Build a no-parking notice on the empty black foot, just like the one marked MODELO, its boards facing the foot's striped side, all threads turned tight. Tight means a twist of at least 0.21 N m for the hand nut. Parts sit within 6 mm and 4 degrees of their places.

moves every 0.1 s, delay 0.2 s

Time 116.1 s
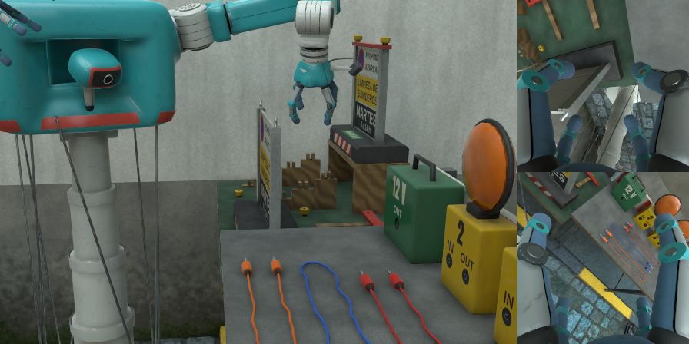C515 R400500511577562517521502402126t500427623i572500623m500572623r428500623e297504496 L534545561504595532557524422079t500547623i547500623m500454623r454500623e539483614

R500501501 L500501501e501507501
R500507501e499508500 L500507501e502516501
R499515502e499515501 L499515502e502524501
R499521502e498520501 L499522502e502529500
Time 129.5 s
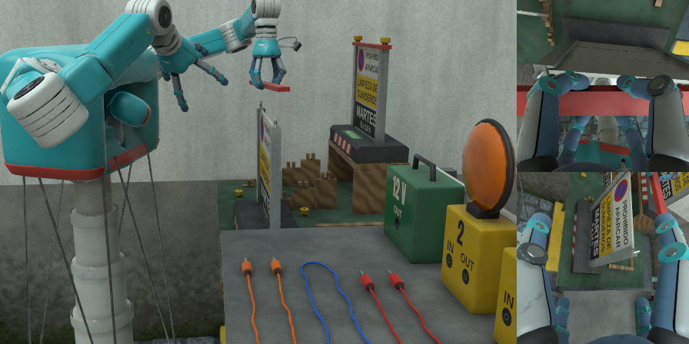C515 R468528563530562572592502460126t500427623i572500623m500572623r428500623e421531470 L509539648502600495584496446043t500529622i528500622m500472623r473500622e483507716

Li478501491m502522491r521501491
Li478501491m502522491r521501491
Li478501491m502522491r521501491
Li478501491m502522491r521501491
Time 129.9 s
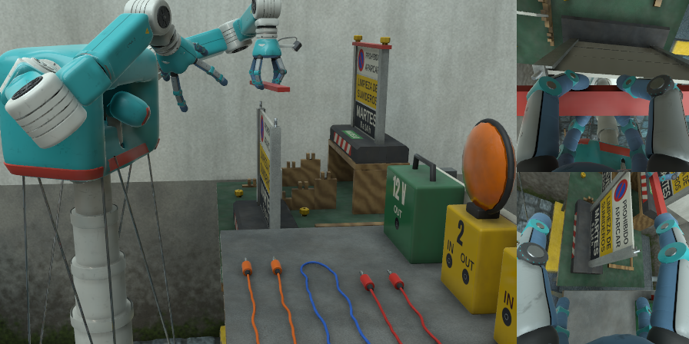C515 R468528563530562572592502460126t500427623i572500623m500572623r428500623e421531470 L509539648502600495584496446043t500529622i528500622m500472623r473500622e483507715

Li478501491m502522491r521501491
L499499498i478501491m502522491r521501491 B500500500
L499501494500501500500i478501491m502522491r521501491
L500505486501503501500i478501491m502522491r521501492
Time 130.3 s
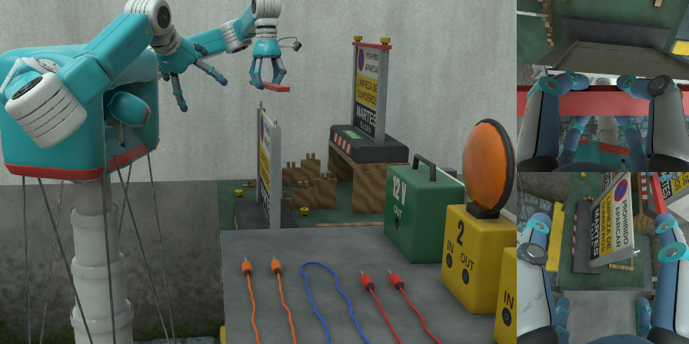C515 R468528563530562572592502460126t500427623i572500623m500572623r428500623e421531470 L509539648502600495584496446043t500529622i528500622m500472623r473500622e484507715

R499498501 L496508481502504501500i478501491m502522491r521501492
L495509477502504500500i478501491m502522491r521502491
R499499500 L498512472502504500500i478502491m502522491r521502491
L500512474501504500500i478502491m502522491r521502491
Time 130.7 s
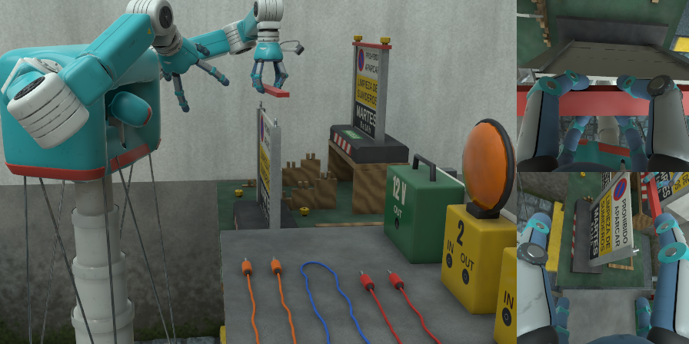C515 R469528563530562572592502460126t500427623i572500623m500572623r428500623e421531470 L509541643500600497582498443043t500529622i528500622m500472623r473500623e487508711

L500508482501503500500i478502491m502522491r521502491
R497498500 L498503491500502500500i478502491m502522491r521502491
L498500496i478502491m502522491r521502491
L499499499i478502491m502522491r521502491
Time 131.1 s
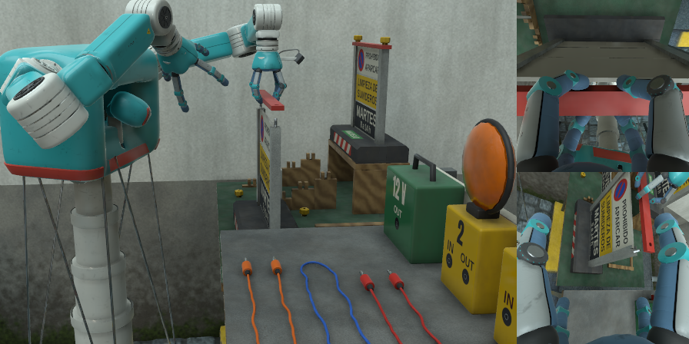C515 R469528563530562573592502460126t500427623i572500623m500572623r428500623e421531471 L509547633500600499579499439043t500529622i528500622m500472623r473500623e490510702

Li478502491m502522491r521502491
Li478502491m502522491r521502491
L499499500i478502491m502522491r521502491
L499500500i478502491m502522491r521502491
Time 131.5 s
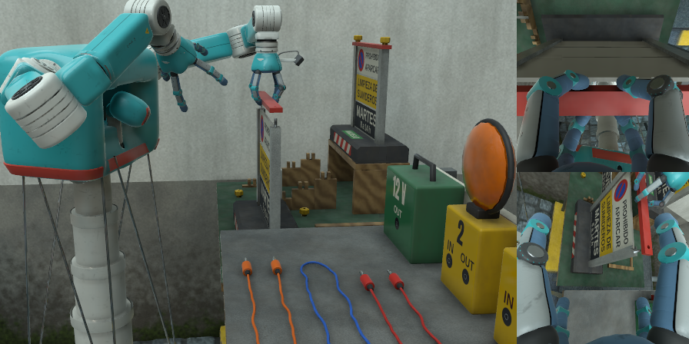C515 R468528563530562572592502460126t500427623i572500623m500572623r428500623e421531470 L509547632500600499578499438043t500529622i528500622m500472623r473500623e491510701

L500503500i478502491m502522491r521502491
R499499501 L500505500i478502491m502522491r521502491
L500507499i478502491m502522491r521502491
L500508499501500500500i478502491m502522491r521502491
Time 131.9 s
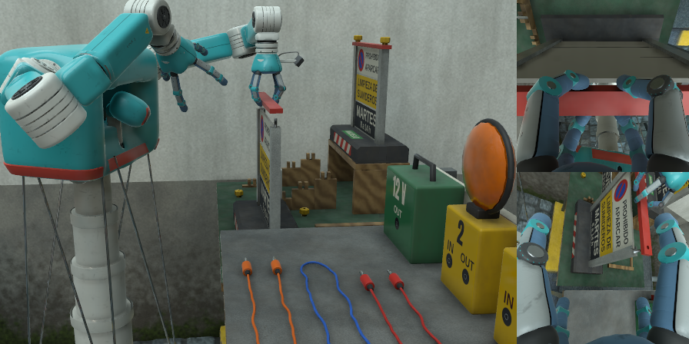C515 R468528563530562572592502460126t500427623i572500623m500572623r428500623e421531470 L509549632500600499579499438043t500529622i528500622m500472623r473500623e491511701

L500507500i478502491m502522491r521502491
L499505500500500500500i478502491m502522491r521502491
L499503500i478502491m502522491r521502491
L499502500i478502491m502522491r521502491
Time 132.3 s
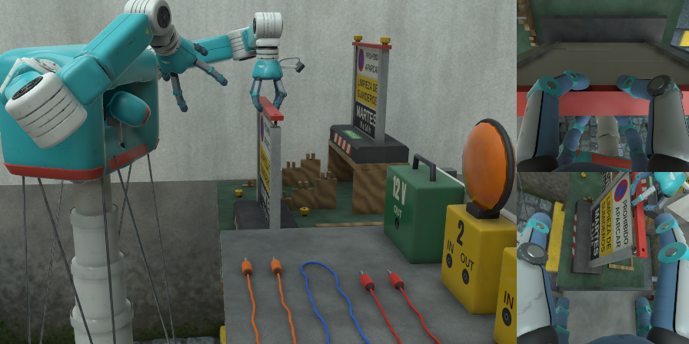C515 R468528563530562572592502460126t500427623i572500623m500572623r428500623e421531470 L509552632500600500578500438043t500529622i528500622m500472623r473500623e491513701

Li478502491m503522491r521502491
Li478502491m503522491r521502491
Li478502491m503522491r521502491
Li478502491m503521491r521502491
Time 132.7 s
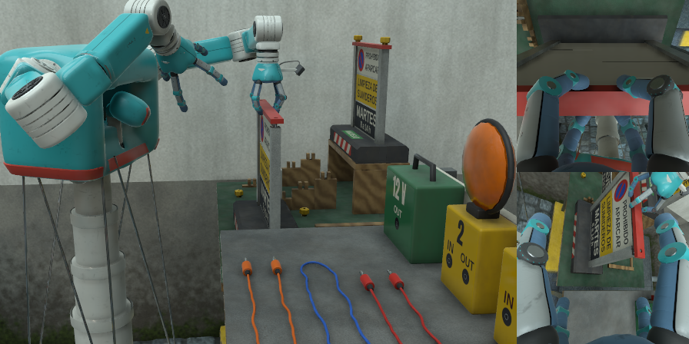C515 R468528563530562572592502460126t500427623i572500623m500572623r428500623e421531470 L509554632500600499578500438043t500529622i528500622m500472623r473500623e491514701

Li478502491m503521491r521502491
Li478502491m503522491r521502491
L499499501i478502491m503522491r521502491
L499501501i478502491m503522491r521502491
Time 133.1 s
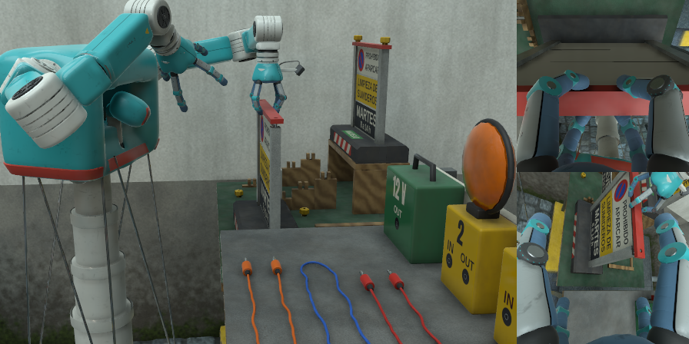C515 R468528563530562572592502460126t500427623i572500623m500572623r428500623e421531470 L509554632500600499578500438043t500529622i528500622m500472623r473500623e491514701

L499503501i478502491m503521491r521502491
L499503501i478502491m503521491r521502491
L499503501i478502491m503522491r521502491
L499503500t500492497i488501496m502512496r512501496
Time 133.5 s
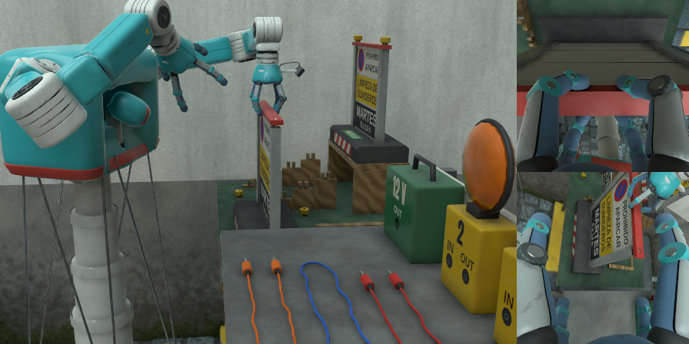C515 R468528563530562572592502460126t500427623i572500623m500572623r428500623e421531470 L509555632500600499578500438043t500529622i528500622m500472623r473500623e491514701

L499502500t500499500i499500500m500501500r501500500
Lt500501500i501500500m500499500r499500500
Lt500502500i502500500m500498500r498500500
Lt500503500i503500500m500497500r497500500
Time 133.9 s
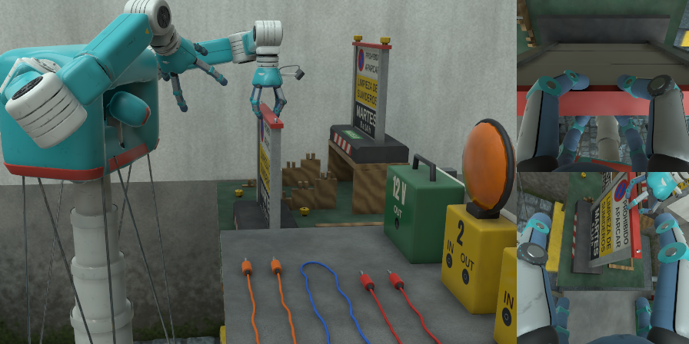C515 R468528563530562572592502460126t500427623i572500623m500572623r428500623e421531470 L509557632500600499578500438044t500529622i529500623m500472623r472500623e491515701

Lt500507500i507500500m500492500r492500500
Lt500509500i508500500m500490500r490500500
Lt500505500i506500500m500493500r493500500
Li503500500m500497500r497500500
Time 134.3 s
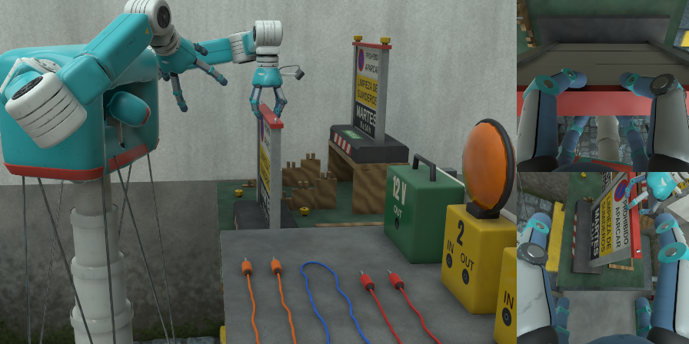C515 R468528563530562572592502460126t500427623i572500623m500572623r428500623e421531470 L509557632500600499578500438056t500535623i535500623m500466623r466500623e491515701

L499497500
L499494500
L501488502
L504482504499500499500i499500500m500501500r501500500
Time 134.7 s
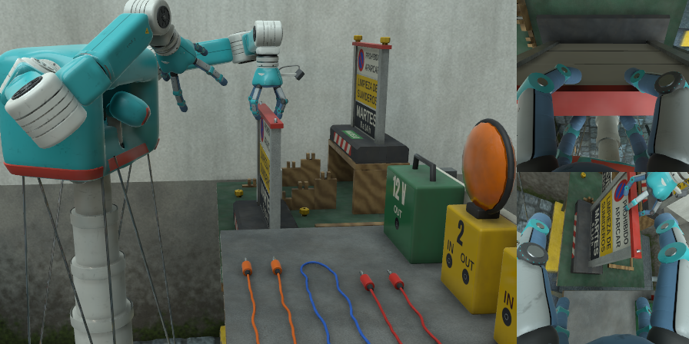C515 R468528563530562572592502460126t500427623i572500623m500572623r428500623e421531470 L509556632500600499578500438064t500539623i539500623m500461623r461500623e491515701

L510480508498499500500t500496500i495500500m500505500r505500500
L518483513498498500500
L527492520497498500500t500496500i495500500m500505500r505500500
L532504526496497500500t500496500i496500500m500505500r504500500
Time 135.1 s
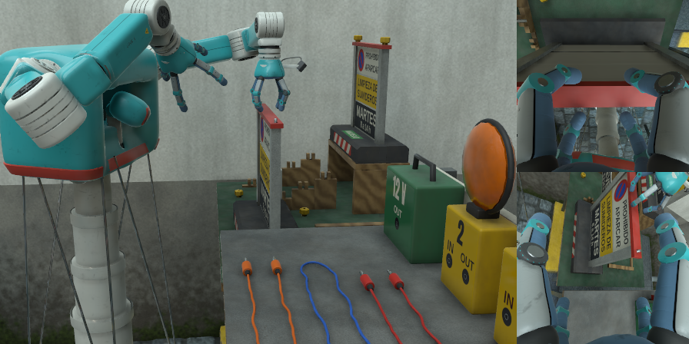C515 R468528563530562572592502460126t500427623i572500623m500572623r428500623e421531470 L513550634500600497579498439060t500537623i536500623m500463623r464500623e490512703

L532517530496497500500t500499500m500503500
L530527531497498500500t500493498i490500497m500511497r511500497
L525534530498498500500t500498500i496500499m500504499r504500499
L521539529t500492498i489500497m500511497r512500497
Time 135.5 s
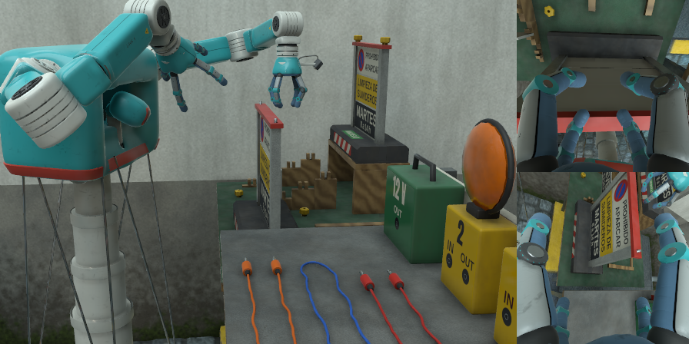C515 R468528563530562572592502460126t500427623i572500623m500572623r428500623e421531470 L526554645500600492581495442051t500533623i532500623m500468623r468500623e488517710

L517541528t500501502i504500502m500495502r496500502
L514543527t500502501
L512544526m500493502r493500502
L509546525501500500500
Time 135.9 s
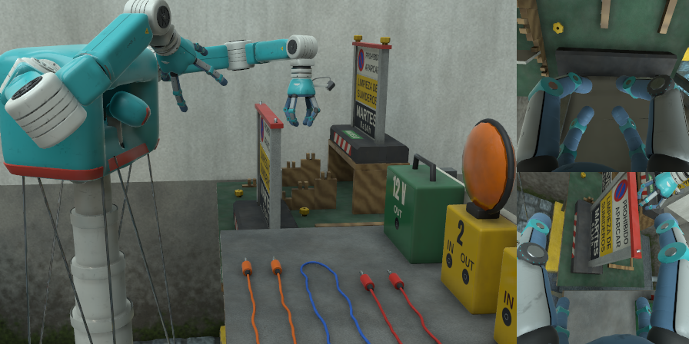C515 R468528563530562572592502460126t500427623i572500623m500572623r428500623e421531470 L535569656500600491582495443038t500527622i525500621m500476621r476500621e486523715

L507546524502501500500
L505547523503502499500
L503548522
L501549521502501499500
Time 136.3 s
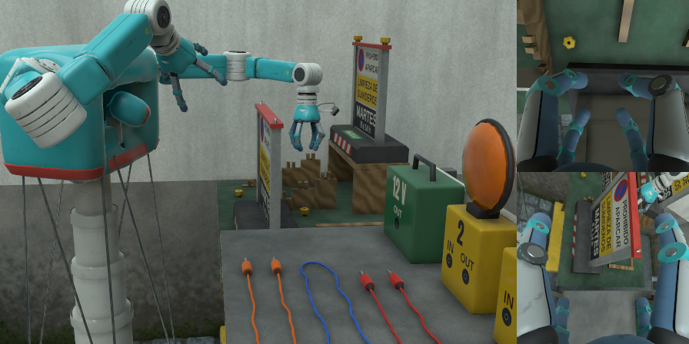C515 R468528563530562572592502460126t500427623i572500623m500572623r428500623e421531470 L540592669500600493582496442049t500531623i531500623m500469623r469500623e484534719

L499548520503502499500
L498548519503502500500
L497545517502501500500
L497539514502501499500
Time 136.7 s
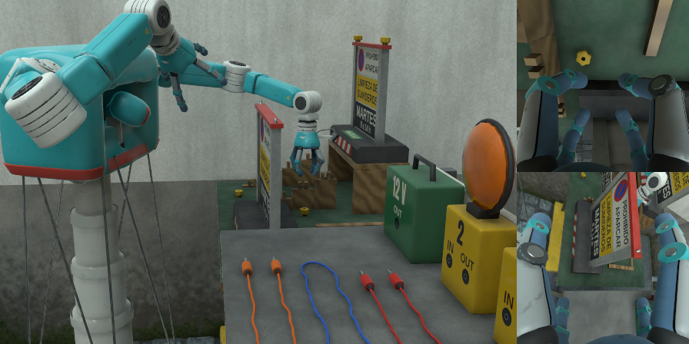C515 R468528563530562572592502460126t500427623i572500623m500572623r428500623e421531470 L541611677501600496580497441049t500531623i531500623m500469623r469500623e482541719

L497529510
L498519506501501500500
L499510503
L499503501
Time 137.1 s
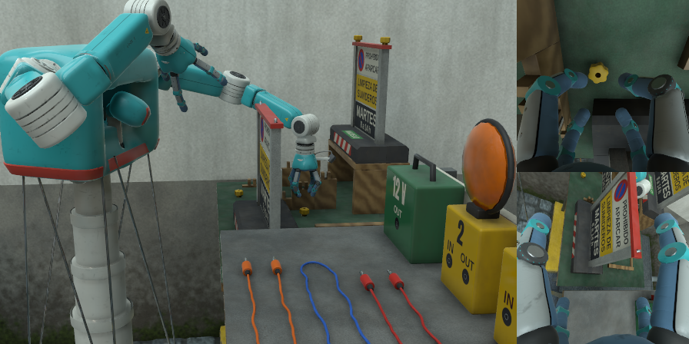C515 R468528563530562572592502460126t500427623i572500623m500572623r428500623e421531470 L540628683501600499579499439049t500531623i531500623m500469623r469500623e481549718

hold
hold
hold
hold
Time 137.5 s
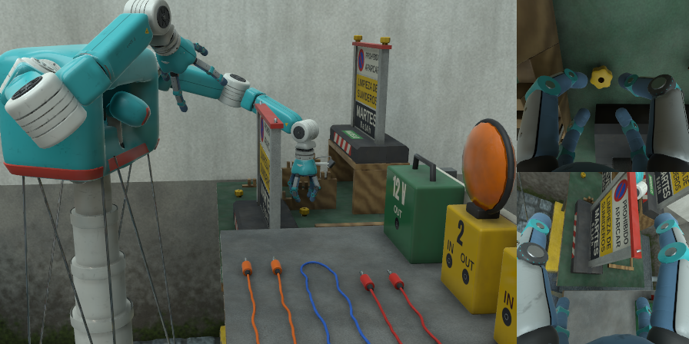C515 R468528563530562572592502460126t500427623i572500623m500572623r428500623e421531470 L539631684500600499579499439049t500531623i531500623m500469623r469500623e481551718

L500500500
L500504501
L500509501
L500513501t500496500i496500500m500504500r503500500
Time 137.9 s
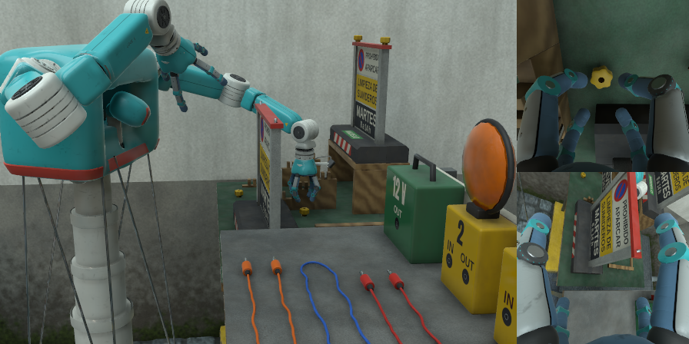C515 R468528563530562572592502460126t500427623i572500623m500572623r428500623e421531470 L540632684500600499579499439049t500531623i531500623m500469623r469500623e481551718

L500516501t500497500i495500499m500505499r506500499
L500517501i497500500m500503500r503500500
L500514501t500497499i495500498m500505498r506500498
L499511500t500493498i490500497m500510497r510500497
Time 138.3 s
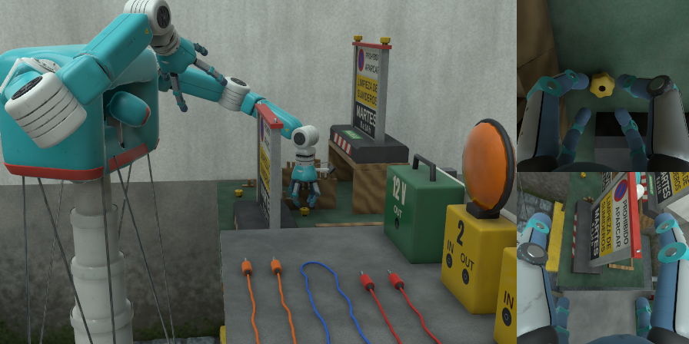C515 R468528563530562572592502460126t500427623i572500623m500572623r428500623e421531470 L540638684500600499579499439043t500528623i528500623m500472623r473500623e481555714

L499506500t500496500i496500500m500504500r504500500
L499503500t500498501i498500501m500502501r502500501
Lt500498502i499500502m500501502r501500502
Lt500497501i497500501m500503501r503500501
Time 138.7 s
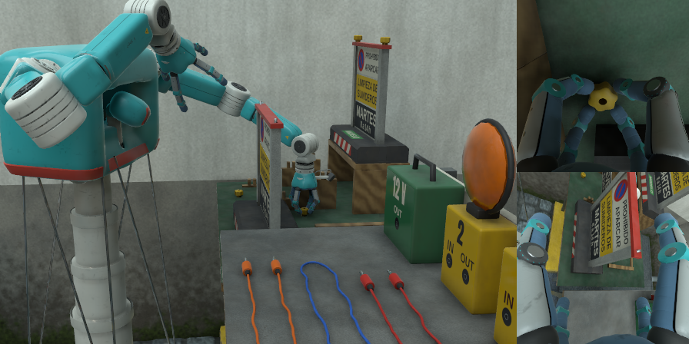C515 R468528563530562572592502460126t500427623i572500623m500572623r428500623e421531470 L540643684500600499579499439031t500523622i521500621m500479621r479500621e481557713

Lt500495500i496500500m500504500r504500500
Lt500494500i495500500m500505500r505500500
L500498500t500499500i499500500m500501500r505500500
L500495500t500500499r503500500
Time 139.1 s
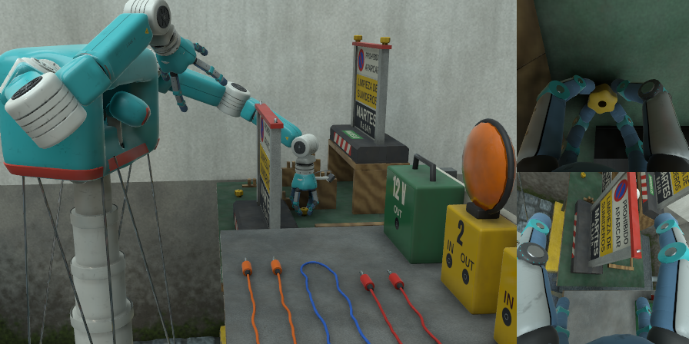C515 R468528563530562572592502460126t500427623i572500623m500572623r428500623e421531470 L540643684500600499579499439028t500521624i520500623m500479623r481500623e481557713

L499492500t500493497i492500497m500508497r506500497
L500483499t500489495i486500494m500514494r511500494
L501475497499500500500m500514494
L502464493497500501500i486500494
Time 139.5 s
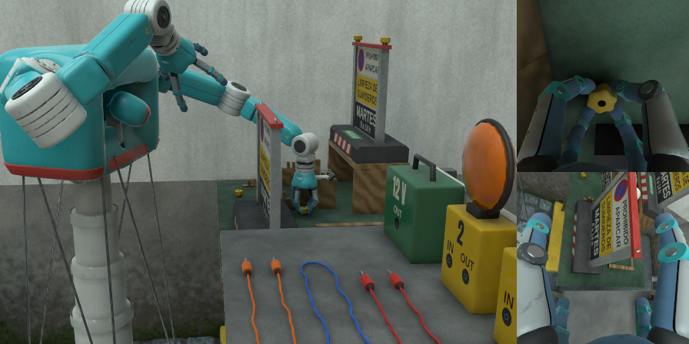C515 R468528563530562572592502460126t500427623i572500623m500572623r428500623e421531470 L540641684500600499579499439026t500520623i520500624m500480624r483500623e481555714

L502456489495501501500i486500493
L502450484494501501500
L502449480493501501500m501513494
L501449477493501501500e503477503
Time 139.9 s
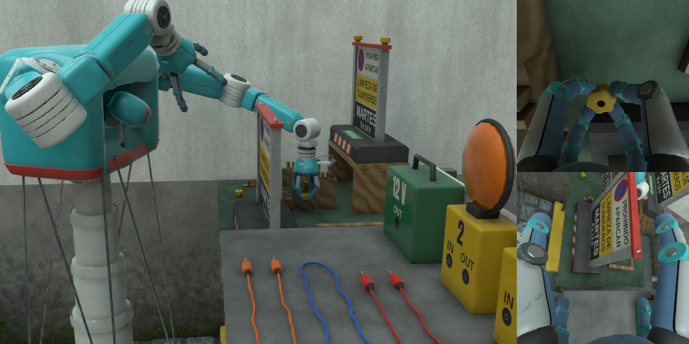C515 R468528563530562572592502460126t500427623i572500623m500572623r428500623e421531470 L541628681500600495579497438025t500519623i520500624m500481623r484500623e482549717

L500450474493500501500e504479500
L498451472494500502500e506481496
L497452470494501501500
L495454468495501501500m501513495
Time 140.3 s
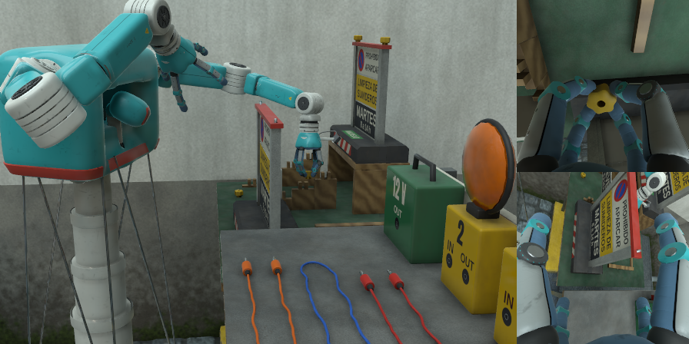C515 R468528563530562572592502460126t500427623i572500623m500572623r428500623e421531470 L541606671499599485578492438025t500519623i520500623m500481623r484500623e483540719

L493455467496500501500m501513495
L492457465497500500500m502513495
L491458463m502513494
L489460462m502513494r509500496
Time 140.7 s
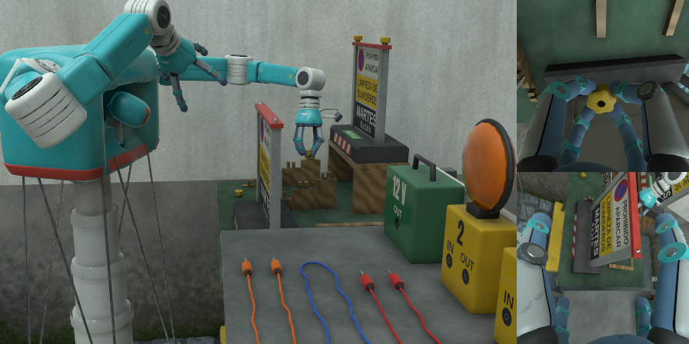C515 R468528563530562572592502460126t500427623i572500623m500572623r428500623e421531470 L539587657497597478578489438025t500519623i520500623m500481623r484500623e486533716

L488461461t500491497m502513494
L486463460502500500500m502513494
L485464458503500500500m502513494
L484466457504500500500m502513494
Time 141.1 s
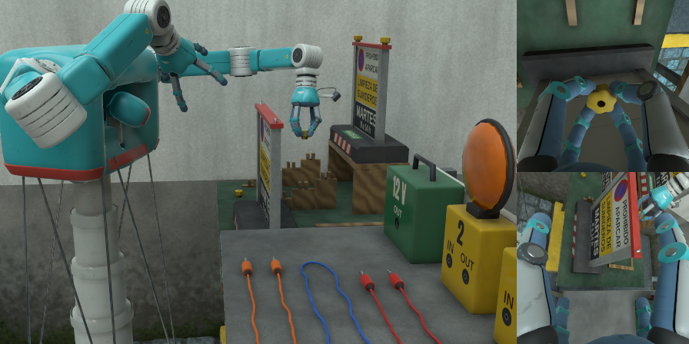C515 R468528563530562572592502460126t500427623i572500623m500572623r428500623e421531470 L534568638497597477578488438025t500519623i520500623m500481623r484500623e491524705

L483467456504499499500m502513494
L481470455505499499500m502513494
L480473455506499499500m502513494
L478476454507499499500m503513494
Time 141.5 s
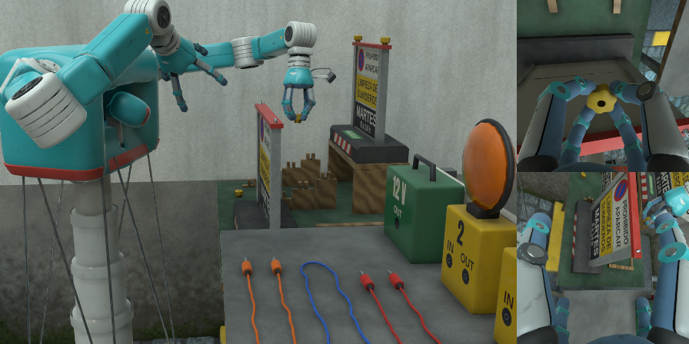C515 R468528563530562572592502460126t500427623i572500623m500572623r428500623e421531470 L529555622497598482578491438025t500519624i520500623m500481623r484500623e494518693

L478479454508499498500i485500493m503513494
L479484458507499498500m503513494
L482490465506499499500m503513494r508500496
L487495476504500499500m503513494
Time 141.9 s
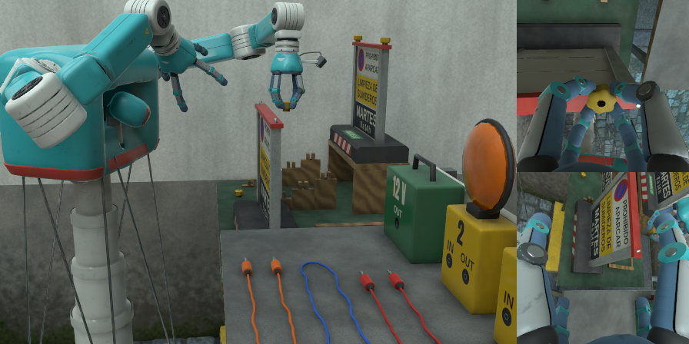C515 R468528563530562572592502460126t500427623i572500623m500572623r428500623e421531470 L519544600500600494579497439025t500519624i520500623m500481623r484500623e494508667

L491498486502500499500m503513494
L495499494m503513494
L498499498m503513494
L499498500500500500500m503513494
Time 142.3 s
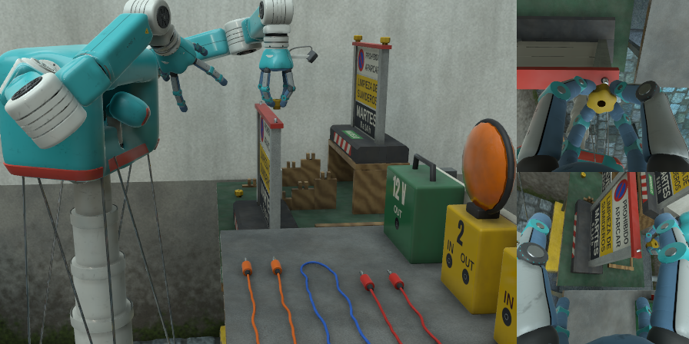C515 R468528563530562572592502460126t500427623i572500623m500572623r428500623e421531470 L514543591501600499579499439025t500519624i520500623m500481623r484500623e492506658

Lm503513494
L499499500m503513494
L500501500m503513494
L500503500m503513494
L499506500501500500500m503513494
